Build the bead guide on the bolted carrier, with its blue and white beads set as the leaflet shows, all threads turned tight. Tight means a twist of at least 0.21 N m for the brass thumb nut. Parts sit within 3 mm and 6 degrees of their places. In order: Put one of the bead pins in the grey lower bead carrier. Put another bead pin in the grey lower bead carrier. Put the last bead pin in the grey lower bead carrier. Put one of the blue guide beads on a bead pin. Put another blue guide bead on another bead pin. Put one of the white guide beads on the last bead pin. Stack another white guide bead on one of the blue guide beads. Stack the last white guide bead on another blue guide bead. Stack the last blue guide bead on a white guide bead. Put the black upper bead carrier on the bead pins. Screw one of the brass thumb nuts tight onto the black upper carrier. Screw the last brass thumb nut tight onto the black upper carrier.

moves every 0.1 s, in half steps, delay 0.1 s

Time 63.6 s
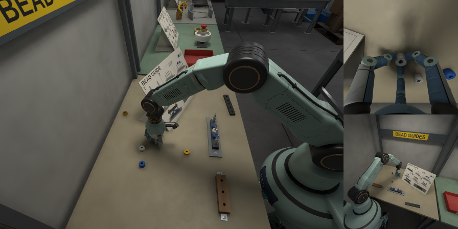C545 R482672374500600500442500419025t500481647i518510647m482511647e548558348

Rt500509496i488493494m511494494
Rt500511495i486492492m514492493
R501490498
R503474500
R522460501i488493494
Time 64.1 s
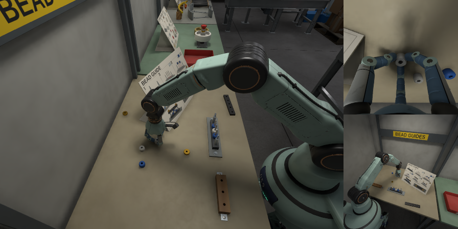C545 R482671374500600500442500419022t500481646i516509646m483510646e548558348

R553452502
R578454502
R592460503
R596466503
R598468505
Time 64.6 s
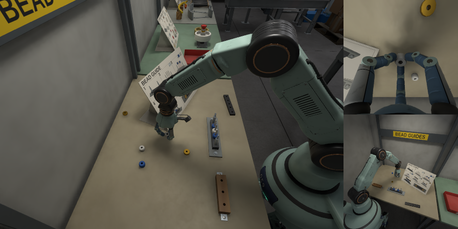C545 R498660374499600500442500419022t500482646i516509646m483510646e560543345

R596468503
R596468503
R599468503
R596468503
R596468503
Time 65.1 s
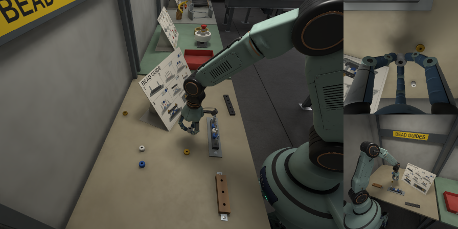C545 R524651375499600500442499419022t500482646i516509646m483510646e578529341

R596470503
R589472503
R572478503
R555490503
R533504502
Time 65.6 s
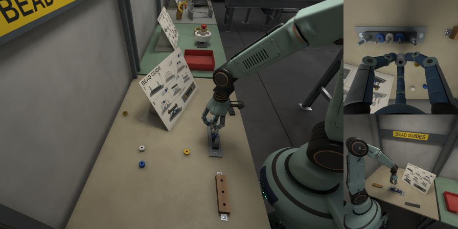C545 R548643376499600500442499419022t500482646i516509646m483510646e596520334

R516508502i488492493
hold
hold
R500500500
R500508500
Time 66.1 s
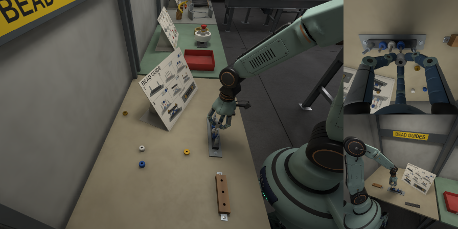C545 R553644376500600500442500419022t500481646i516509646m483510646e597520333

R500516500
R501528498
R501540498
R500548500
R500550500
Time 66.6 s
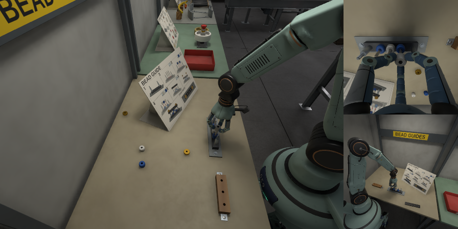C545 R553650376500600500442500419022t500481646i516509646m483510646e594521336

R500542500
R500530500
R500516500
hold
hold
